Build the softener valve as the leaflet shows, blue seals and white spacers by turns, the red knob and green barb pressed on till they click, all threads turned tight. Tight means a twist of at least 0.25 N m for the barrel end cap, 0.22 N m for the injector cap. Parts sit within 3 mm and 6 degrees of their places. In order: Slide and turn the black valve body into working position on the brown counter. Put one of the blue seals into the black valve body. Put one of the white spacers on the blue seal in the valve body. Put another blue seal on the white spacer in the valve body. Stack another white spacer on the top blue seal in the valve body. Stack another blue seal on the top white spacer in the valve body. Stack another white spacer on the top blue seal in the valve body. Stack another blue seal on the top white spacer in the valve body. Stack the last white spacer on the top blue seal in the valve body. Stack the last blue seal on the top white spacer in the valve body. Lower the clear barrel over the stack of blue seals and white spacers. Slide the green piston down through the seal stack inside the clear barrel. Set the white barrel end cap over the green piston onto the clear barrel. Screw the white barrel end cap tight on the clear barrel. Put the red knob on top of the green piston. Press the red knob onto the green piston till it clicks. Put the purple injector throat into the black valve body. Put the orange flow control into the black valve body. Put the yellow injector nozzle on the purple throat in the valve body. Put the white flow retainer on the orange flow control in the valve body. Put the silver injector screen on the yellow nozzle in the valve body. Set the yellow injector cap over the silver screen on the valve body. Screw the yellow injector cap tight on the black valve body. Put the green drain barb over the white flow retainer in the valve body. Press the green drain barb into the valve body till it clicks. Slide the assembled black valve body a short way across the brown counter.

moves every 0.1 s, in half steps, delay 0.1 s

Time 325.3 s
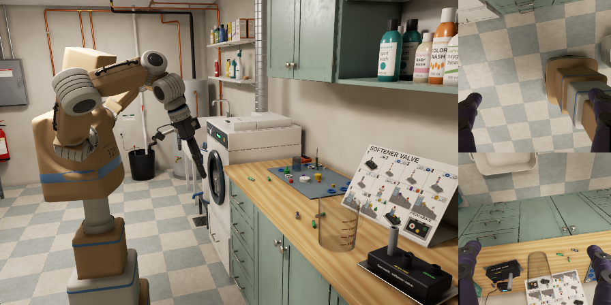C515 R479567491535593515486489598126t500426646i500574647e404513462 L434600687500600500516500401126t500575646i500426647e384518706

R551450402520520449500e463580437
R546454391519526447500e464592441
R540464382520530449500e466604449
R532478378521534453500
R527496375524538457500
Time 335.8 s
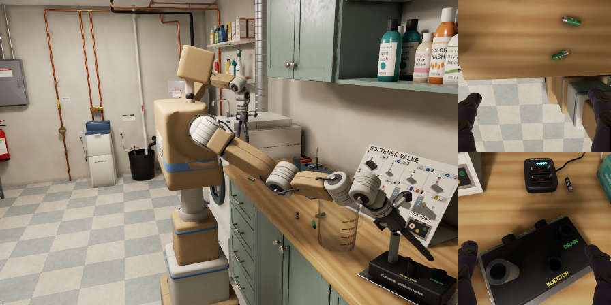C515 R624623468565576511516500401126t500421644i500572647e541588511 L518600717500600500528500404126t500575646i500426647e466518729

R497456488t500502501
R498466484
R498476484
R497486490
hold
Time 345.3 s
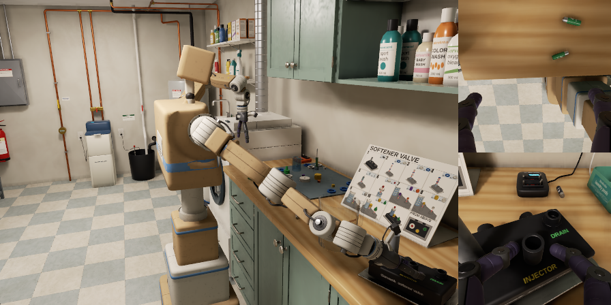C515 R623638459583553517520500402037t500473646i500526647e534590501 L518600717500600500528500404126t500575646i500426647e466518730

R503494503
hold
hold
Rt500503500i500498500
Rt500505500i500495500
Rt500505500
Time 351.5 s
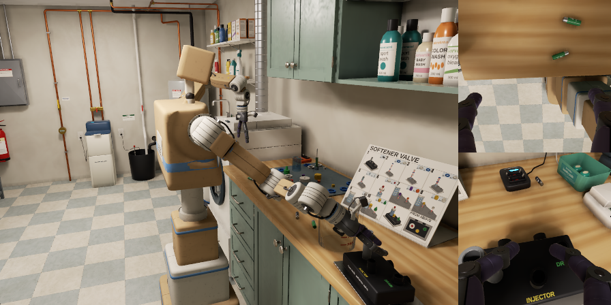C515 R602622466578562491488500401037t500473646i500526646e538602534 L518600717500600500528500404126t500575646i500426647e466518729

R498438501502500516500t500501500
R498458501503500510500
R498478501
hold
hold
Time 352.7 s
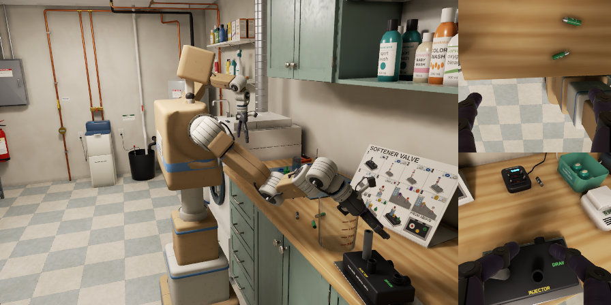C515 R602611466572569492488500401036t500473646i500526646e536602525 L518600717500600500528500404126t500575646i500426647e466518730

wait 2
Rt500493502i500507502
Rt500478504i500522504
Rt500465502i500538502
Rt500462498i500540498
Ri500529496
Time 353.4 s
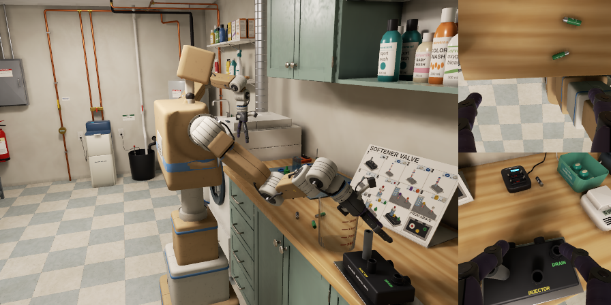C515 R602612465572569492488500401076t500453650i500545651e536602525 L518600717500600500528500404126t500575646i500426647e466518729

Rt500485496
Rt500494498
Rt500498499
hold
R497494503t500506500i500494500
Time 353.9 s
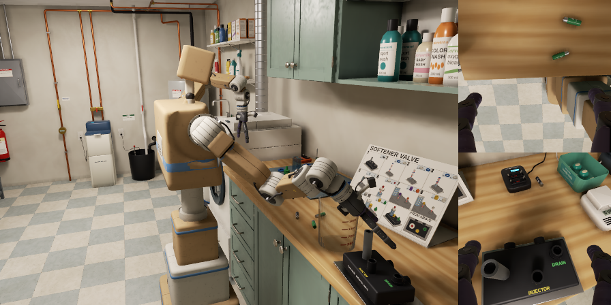C515 R602612465572569492488500401126t500425646i500574647e536602525 L518600717500600500528500404126t500575646i500426647e466518729

R493486512t500513500i500488500
R488478526500502500500t500512500
R482468550500506500500t500510500i500490500
R474462573500508500500t500506500i500490500
R469462587499510498500t500505500i500489500e471536539
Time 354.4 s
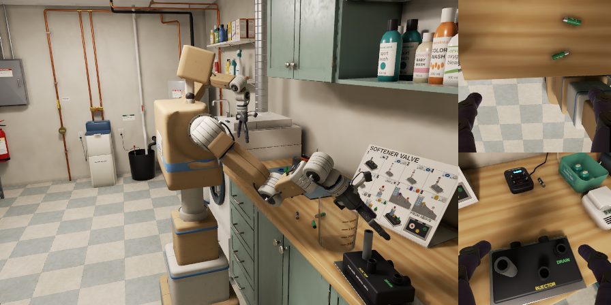C515 R600608471571569490486500401106t500439646i500561647e535604528 L518600717500600500528500404126t500575646i500426647e466518730

R469470587499508498500t500505500i500490500e467534533
R476480566500506500500t500506500i500490500e472526520
R482486544500504500500t500507500i500489496
R491492521t500508500i500489492
R498496507502500499500t500508499i500488486
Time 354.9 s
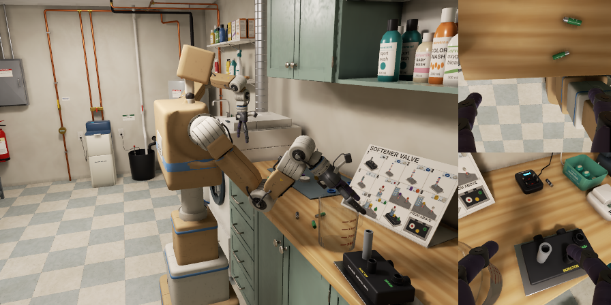C515 R594601489571569484479499402081t500448646i500546646e527612535 L518600717500600500528500404126t500575646i500426647e466518729

R498498501t500508496i500496493
Rt500507493i500496493
Rt500508490i500498495
Rt500505493i500497496 B500501504
Rt500503495i500499498 B500502513
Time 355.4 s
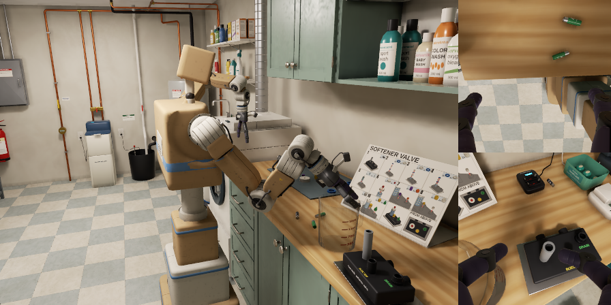C515 R594601490571569484479500402056t500461639i500533633e527612535 L518600717500600500528500404126t500575646i500426647e466518730

Rt500502497 B499503524
Rt500502496 B498505535
Rt500503498i500499500 B498507545
Rt500504501i500492497 B498508555
Rt500500501i500501500 B497509563
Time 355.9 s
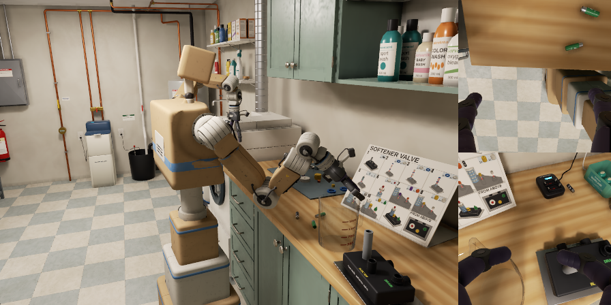C515 R603601507572569492489500401050t500466632i500532631e533612545 L505600725500600500538500407126t500575646i500426647e452518732

Rt500500498i500502500 B497511571
B497512576
B496512580
B496512580
B496512581
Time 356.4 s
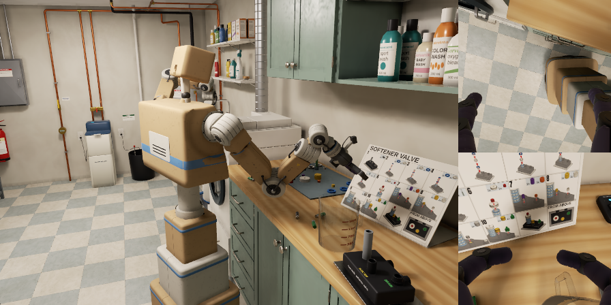C515 R620601553572569511515500401048t500467631i500532631e542612571 L468600738500600500560500420126t500575646i500426647e415518731

B496511577
B496511572
B497510567
B498509562
B498507551
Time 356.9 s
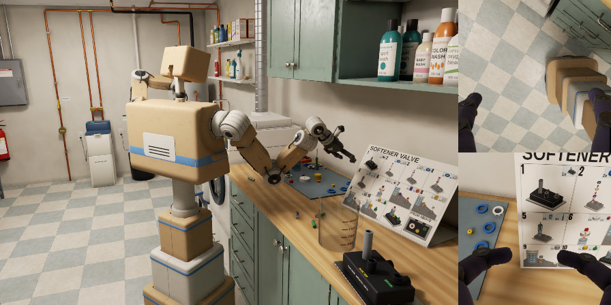C515 R623601605566569530542500409049t500467631i500532631e543612601 L426600741500600500580500440126t500575646i500426647e377518720

B498507543
B498505532
B499503520
hold
hold
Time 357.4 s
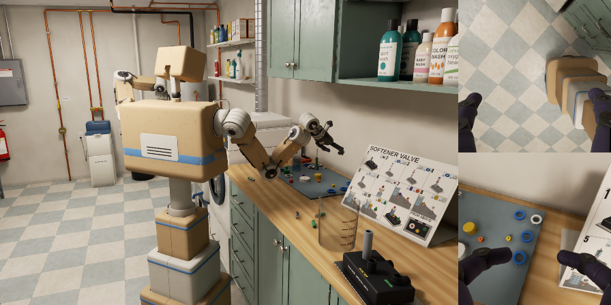C515 R619601631561569539554499416049t500467631i500532631e541612616 L405600738500600500588500452126t500575646i500426647e360518710

hold
hold
hold
hold
R501508502497500505500
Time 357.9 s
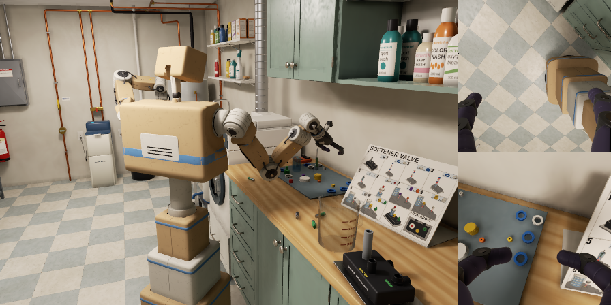C515 R619601632561569539554500416049t500467631i500532631e541612616 L405600738500600500588500452126t500575646i500426647e360518710

R502520508494502510500
R505540517488502518500
R506554523484502525500
R507564527481504530500
R509570527481504532500
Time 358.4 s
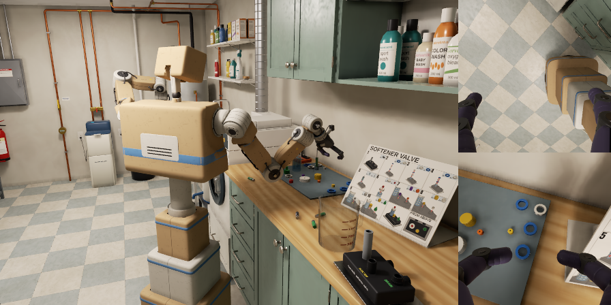C515 R620609635552579532553499415049t500467631i500532631e544613611 L405600738500600500588500452126t500575646i500426647e360518710

R509572527482504534500
R507570527482502534500
R507572525481502532500
R508572523483502529500
R505568517486502526500
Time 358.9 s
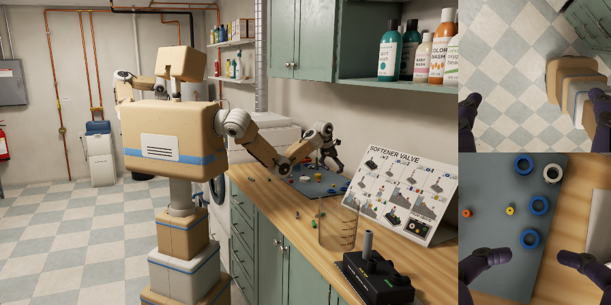C515 R622630642526595515551499414049t500467631i500532631e553607609 L405600738500600500588500452126t500575646i500426647e360518710

R502558514490502519500
R500538508495502512500
R499518504
R498504501501500502500
hold
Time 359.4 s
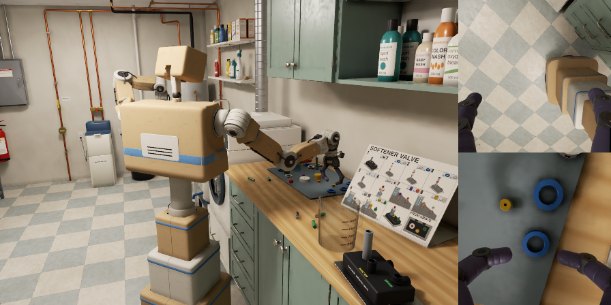C515 R623644645511599506549500413049t500467631i500532631e558601611 L405600738500600500588500452126t500575646i500426647e360518710

hold
hold
R499504498
R497514497
R497528495
R497536495499500498500
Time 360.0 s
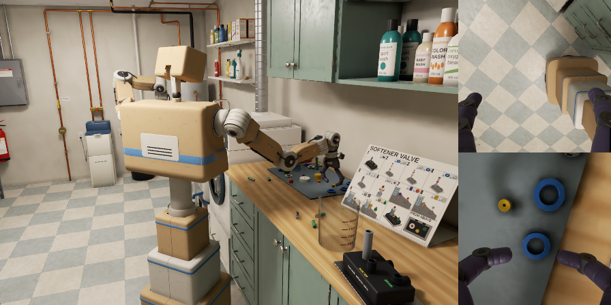C515 R623646645510599506549500413049t500467631i500532631e558601611 L405600738500600500588500452126t500575646i500426647e360518710

R497534495
R497528497
R498516499
R498506499
hold
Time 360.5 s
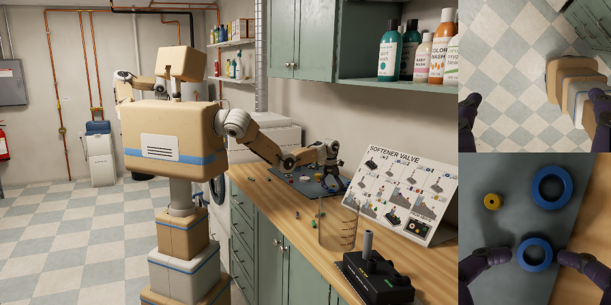C515 R623654645511599506549500413049t500467631i500532631e556603610 L405600738500600500588500452126t500575646i500426647e360518710

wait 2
R498498499
R498500499
hold
R498502499
Ri500500501
hold
Rt500499501
hold
Rt500504500i500494500
hold
Ri500495500
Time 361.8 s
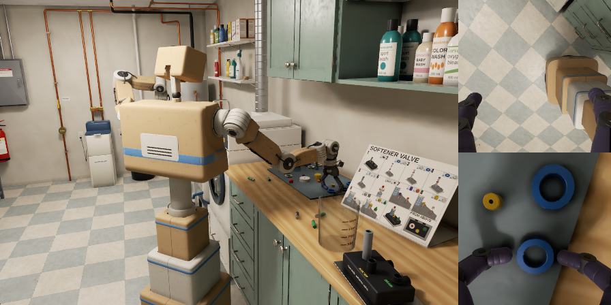C515 R623655645511599506549500413048t500468630i500532631e556603610 L405600738500600500588500452126t500575646i500426647e360518710

Rt500507500i500495500
Ri500495500
hold
Rt500499500i500498500
Rt500500499i500495499
R498500499
R498496499t500502499i500494499
R495490497i500495499
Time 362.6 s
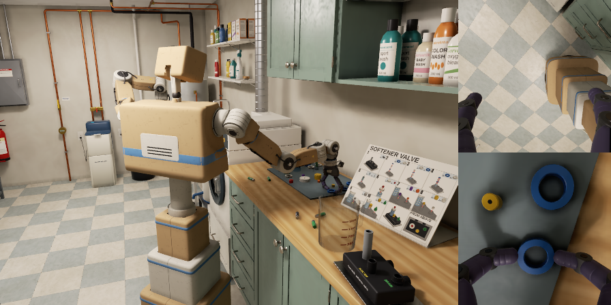C515 R623655645511599506549499413038t500474630i500528630e556603610 L405600738500600500588500452126t500575646i500426647e360518710

R495480495502502499500
R491474490503504497500t500503499
R488472485503506495500
R484474479503508495500
R484478477502508493500
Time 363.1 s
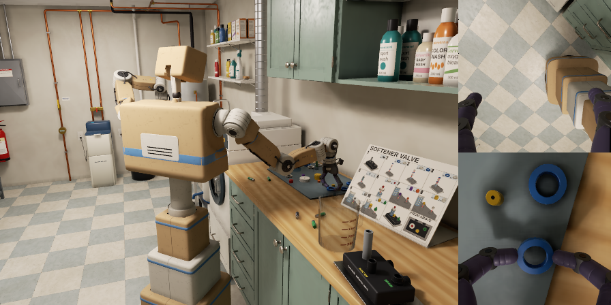C515 R622651643513599507547500412037t500474630i500527630e554606609 L405600738500600500588500452126t500575646i500426647e360518710

R481480476502510493500
R480480470504512493500
R478480462506514490500
R474480449505516486500
R473478435506520482500
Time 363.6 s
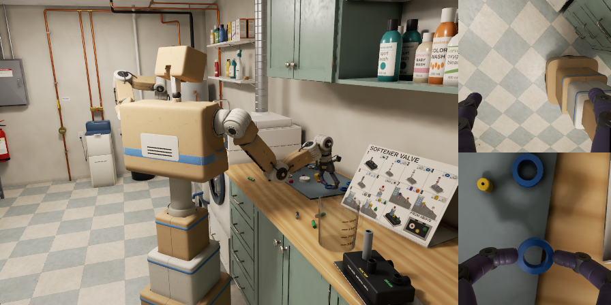C515 R617646636521597509538500407036t500474630i500527630e547613603 L405600738500600500588500452126t500575646i500426647e360518710

R475476420507524478500e451538449
R480476406506524476500
R485476396504524474500
R492476390504522474500
R496478389503522472500
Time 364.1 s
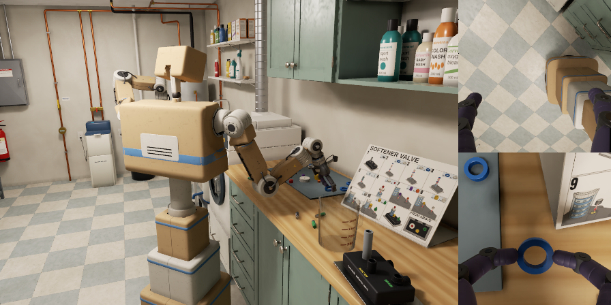C515 R612640614543590508518500402036t500474630i500527630e534623589 L405600738500600500588500452126t500575646i500426647e360518710

R498480389503522472500
R501480392501520473500
R501480402500518475500
R502486421497514480500
R501490450496510486500
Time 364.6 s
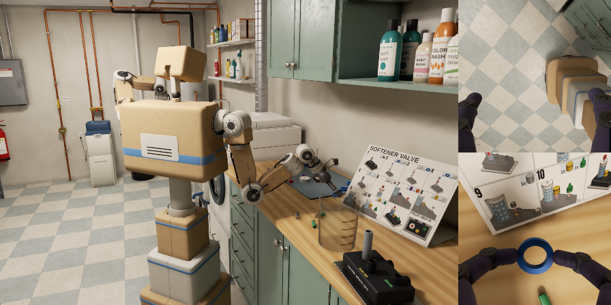C515 R612634586564577501500501400036t500474630i500527630e519628584 L405600738500600500588500452126t500575646i500426647e360518710

R501494473
R501498487499502498500
hold
R499498498
hold
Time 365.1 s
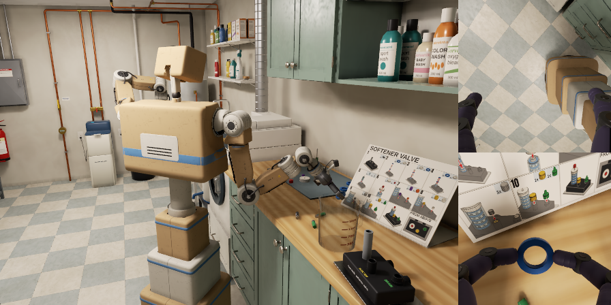C515 R613633579568573497495500400036t500474630i500527630e517628585 L405600738500600500588500452126t500575646i500426647e360518710

R499486498e500490492 L499488498e499508511
R499470498e502472483 L499470498e495510520
R500456500e502458475 L498456499e496490516
R498452499e503452472 L497450497e502466506
R497454497e502454477 L499454496e502458501
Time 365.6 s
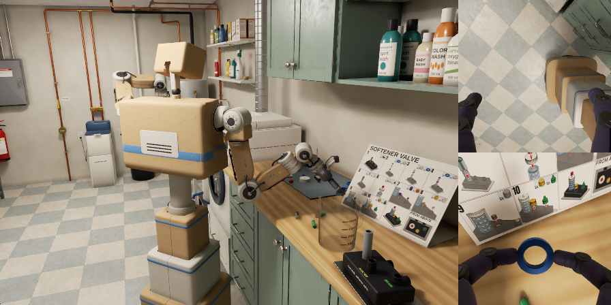C515 R613628579568573497495500400036t500474630i500527630e517623582 L405595738500600500588500452126t500575646i500426647e359518713

R499466496e502462483 L499466498e505466503
R499482498e502478485 L499482498e503482503
Re503492489
hold
R499498498
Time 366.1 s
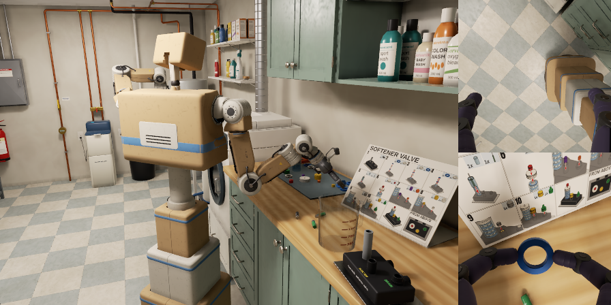C515 R613621579568573497495500400036t500474630i500527630e517615578 L405588738500600500588500452126t500575646i500426647e359511713

hold
R501496496
R502492485501504502500
R503486470501508504500
R506476445502516506500
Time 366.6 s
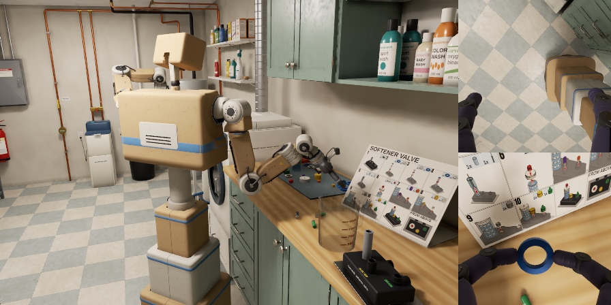C515 R613620578568573496494500400036t500474630i500527630e518615577 L405588738500600500588500452126t500575646i500426647e359511713

R509468423503524510500
R510464413501528512500
R513462406501532512500
R511468406503534512500
R507472407505534511500
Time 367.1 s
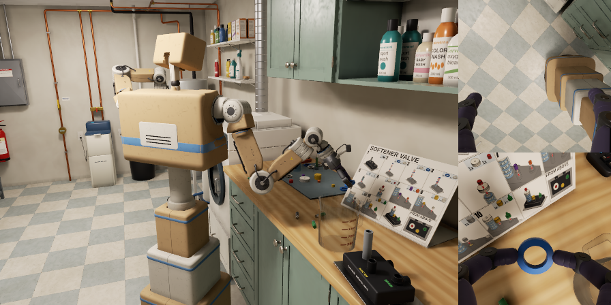C515 R615613559559579484473500404036t500474630i500527630e530610565 L405588738500600500588500452126t500575646i500426647e359511713

R504476404505534511500
R503482400505534511500
R500488399505532511500
R495492394507528513500
R491496393507524513500
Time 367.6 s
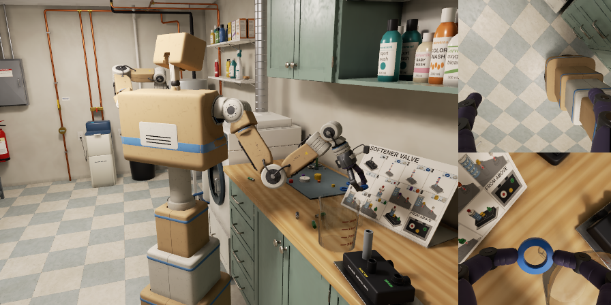C515 R616609533544586472446501416036t500474630i500527630e540601555 L406588738500600500588500452126t500575646i500426647e359511713

R487498394507520513500
R480500392510516514500
R474504393512514515500
R467508395515512517500
R459508399515512519500
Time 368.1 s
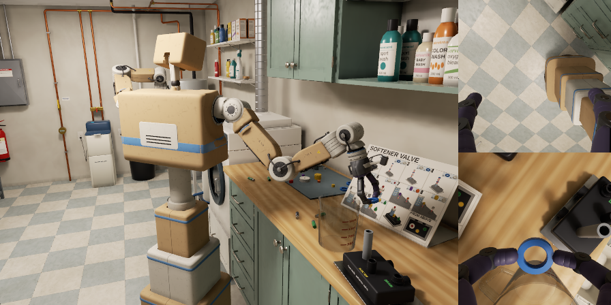C515 R613609505527593476432501427036t500474630i500527630e548590548 L406588738500600500588500452126t500575646i500426647e359511713

R455512406518512520500
R456518417515512519500
R465520437512510513500
R477516459506508509500
R487508481
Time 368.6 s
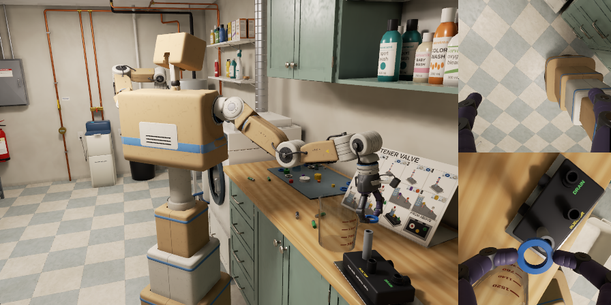C515 R602614483510599490424501435036t500474630i500527630e553573537 L406587738500600500588500452126t500575646i500426647e359511713

R492502492499502502500
hold
hold
hold
hold
hold
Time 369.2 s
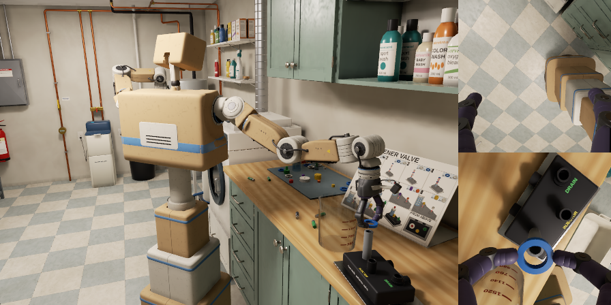C515 R601616481508599491423500436036t500474630i500527630e553570535 L406588738500600500588500452126t500575646i500426647e359511713

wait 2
R496502501
R496508501
R496514501
R496520501
R496526501
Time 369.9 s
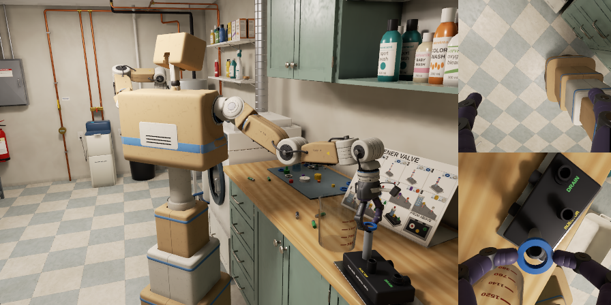C515 R601618481508599491423500436036t500474630i500527630e553572536 L406588738500600500588500452126t500575646i500426647e359511713

R498528499
R498532499
R498536499499500498500
R496540501
R496542501
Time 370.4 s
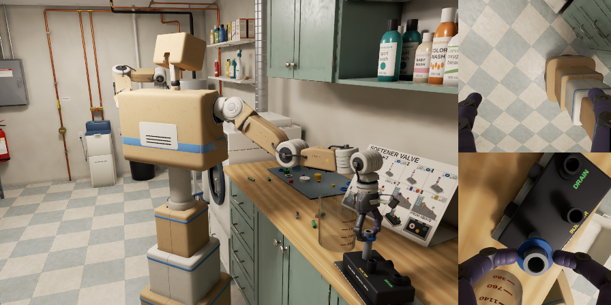C515 R601628481508599491423500436036t500474630i500527630e553574537 L406588738500600500588500452126t500575646i500426647e359511713

R498542499
R498540499
R498534499
R498528499
R498518499
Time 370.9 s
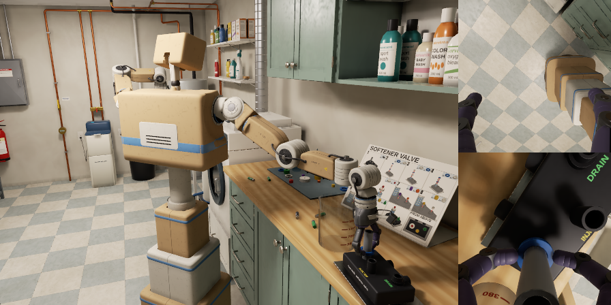C515 R601639481508599491423500436036t500474630i500527630e553575538 L406588738500600500588500452126t500575646i500426647e359511713

R498508499t500502500i500495498
hold
R498498501
hold
hold
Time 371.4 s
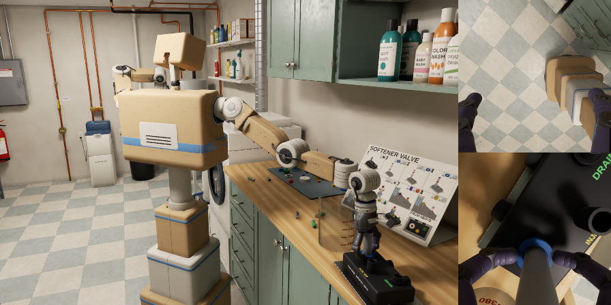C515 R601641481508599491423500436036t500474630i500527630e553574538 L406588738500600500588500452126t500575646i500426647e359511713

Ri500497499
Rt500501500i500499500
R496496499t500499500i500501500
R496494499t500496500i500503500
R496488499t500495500i500505501
R494478502498502499500
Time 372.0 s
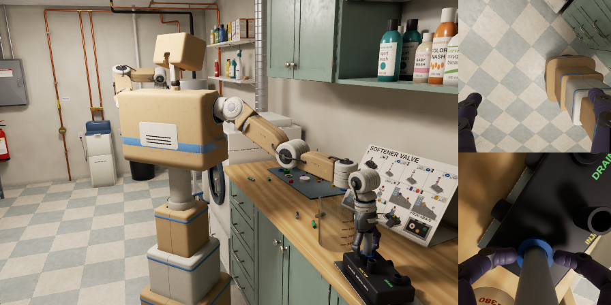C515 R601641481508599491423500436040t500472631i500528630e553575538 L406588738500600500588500452126t500575646i500426647e359511713

R487460507493504496500t500497501i500502501
R480444518489506490500t500498500i500501500
R473432530484508486500
R468424537477510483500
R468426537475510482500
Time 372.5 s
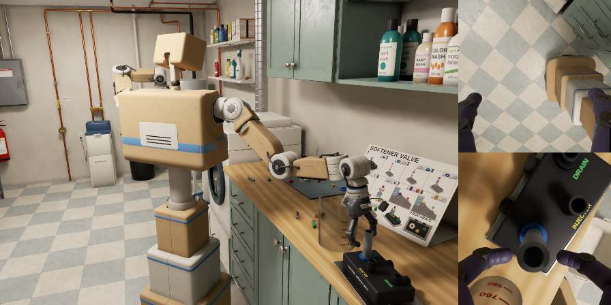C515 R597630484514597481420500440048t500467631i500532631e546589543 L406588738500600500588500452126t500575646i500426647e359511713

R466430538475510482500e428546500
R466438538475510482500e424534493
R464444538473510482500e419520484
R465450540473510482500
R467460540475508484500
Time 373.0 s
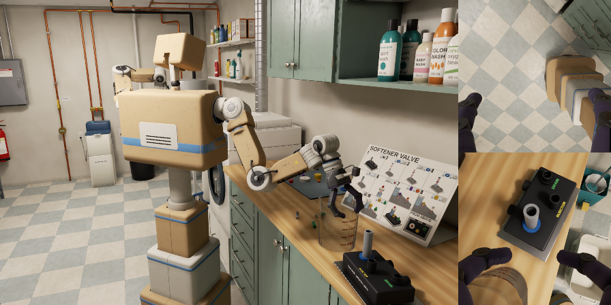C515 R590612494527586456415500447048t500467631i500532631e525600542 L406587738500600500588500452126t500575646i500426647e359511713

R475470531480504489500
R482482519488502493500
R490490509
R496496501
R499498498500500500500
